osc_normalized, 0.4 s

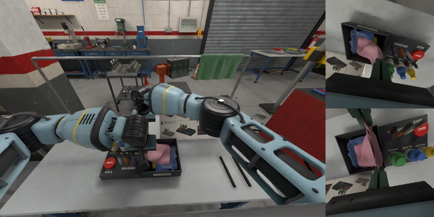R 490 65 1002, -13 0 -99, 0 100 -1, 3. L 369 63 1006, 25 0 -97, -1 100 0, 3. Base. Camera 98 -5 1454, 79 -4 -62, -5 -100 0

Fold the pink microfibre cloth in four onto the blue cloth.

[0.014, 0.033, -0.172, 0.000, 0.000, 0.000, 0.95, 0.013, 0.033, -0.178, 0.000, 0.000, 0.000, 0.93, 0.000, 0.000, 0.000]
